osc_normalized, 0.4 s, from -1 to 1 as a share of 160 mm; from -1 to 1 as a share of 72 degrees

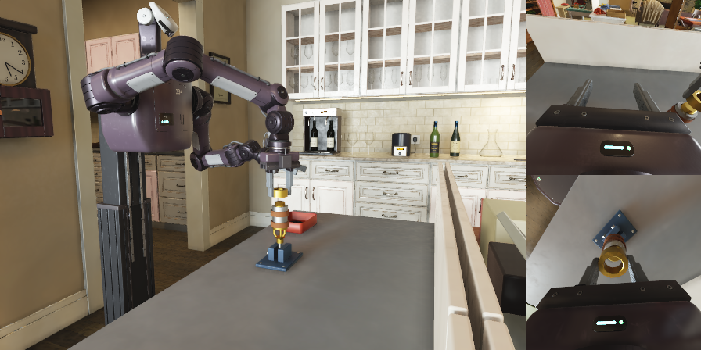R 525 18 219, -1 0 -100, 61 79 0, 50. L 501 233 260, 95 0 -31, 0 -100 0, 76. Base. Camera 977 -976 420, -45 88 -14, 89 45 -1

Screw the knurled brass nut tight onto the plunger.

[-0.002, 0.012, -0.060, -0.003, -0.003, 0.021, 0.30, -0.001, -0.004, 0.001, 0.000, 0.000, 0.000, -0.38, 0.000, 0.000, 0.000]
